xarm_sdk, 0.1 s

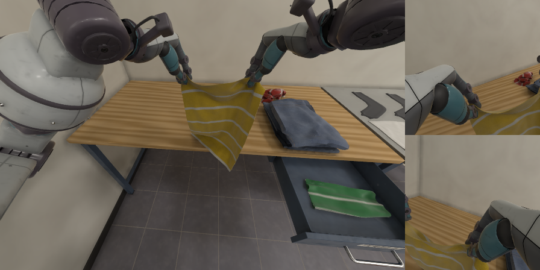R 651 -102 1162, 22 35 -91, 97 5 25, 0, tips 18 48 154, 30 60 154, 6 64 154. L 645 101 1159, 35 -30 -89, -93 -2 -36, 0, tips 21 -54 153, 35 -65 155, 5 -59 154. Base. Head 5 45. Camera 235 7 1328, 70 6 -71, 9 -100 0
right.set_servo_cartesian([650.6, -101.6, 1162.5, 164.6, -19.3, 98.0])
right.set_gripper_position(0)
right.move_thumb(18.4, 48.1, 154.0)
right.move_index(29.7, 60.3, 154.1)
right.move_middle(5.9, 63.7, 154.1)
left.set_servo_cartesian([645.1, 101.3, 1159.3, -157.9, -16.5, -95.1])
left.set_gripper_position(0)
left.move_thumb(21.5, -53.9, 153.1)
left.move_index(34.8, -65.3, 155.3)
left.move_middle(5.0, -59.3, 154.2)
base.move(0.0, 0.0, 0.0)
head.move(5.0, 45.0)

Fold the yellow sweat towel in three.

right.set_servo_cartesian([638.3, -100.7, 1197.4, 165.7, -19.4, 96.7])
right.move_thumb(25.0, 82.3, 139.7)
right.move_index(28.0, 41.6, 146.0)
right.move_middle(6.6, 54.2, 149.7)
left.set_servo_cartesian([635.8, 104.3, 1195.0, -161.4, -17.6, -94.6])
left.move_thumb(24.6, -83.0, 139.7)
left.move_index(28.5, -44.9, 146.1)
left.move_middle(6.7, -50.3, 149.3)
base.move(0.0, -0.2, 0.0)
